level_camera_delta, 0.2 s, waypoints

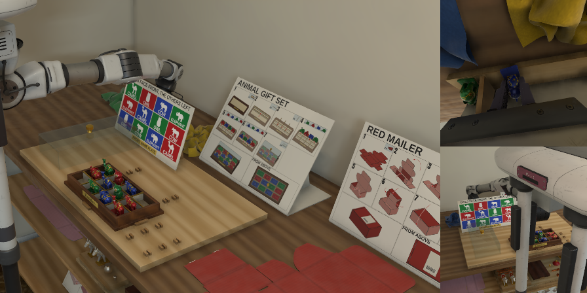R -208 868 1856, -35 87 -34, 69 0 -73, 23. Base. Camera 913, 2 44 90, 100 -5 0

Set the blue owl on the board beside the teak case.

R500499500500500500477
